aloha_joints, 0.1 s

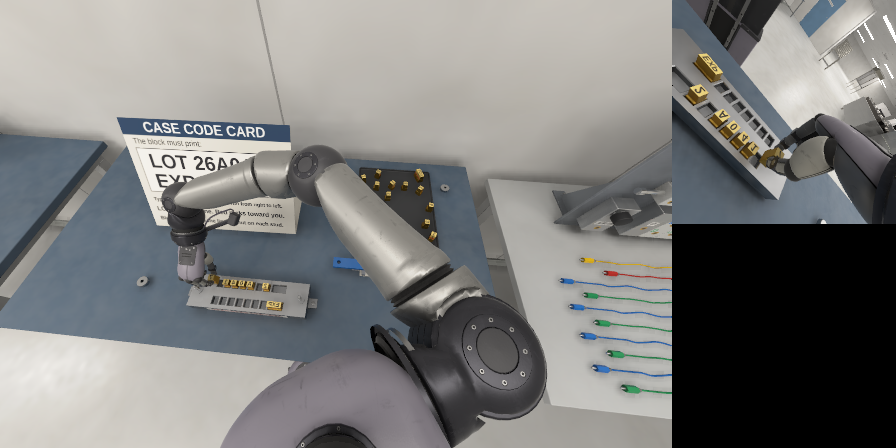R joints 94 -5 62 63 -33 -69 -102, 402 162 79, 0 0 -100, -87 50 0, 3, tips 12 28 105, 13 49 106, 5 37 55, -8 35 49. Torso joints 834. Base. Head -25 59. Camera 113 -28 640, 46 -21 -86, -42 -91 0
[1.641, -0.092, 1.081, 1.103, -0.571, -1.211, -1.773, 0.03, 0.012, 0.028, 0.105, 0.013, 0.049, 0.106, 0.005, 0.037, 0.055, -0.008, 0.035, 0.049, 0.834, 0.000, 0.000, 0.000, -0.429, 1.037]

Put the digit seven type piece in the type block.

[1.637, -0.079, 1.081, 1.117, -0.566, -1.198, -1.765, 0.01, 0.013, 0.036, 0.102, 0.014, 0.041, 0.104, 0.005, 0.037, 0.055, -0.008, 0.035, 0.049, 0.834, 0.000, 0.000, 0.000, -0.429, 1.037]
